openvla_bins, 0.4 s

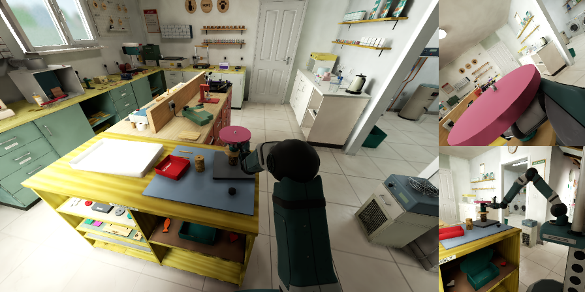R 78 -27 888, -66 -27 70, 74 -40 54, 51, tips 15 14 124, 21 79 125, 4 80 125. Base. Head 0 36. Camera 1537, 0 -81 -59

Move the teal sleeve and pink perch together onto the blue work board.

128 128 128 128 128 128 70 130 150 124 128 114 125 128 119 126 128 128 128 128 128
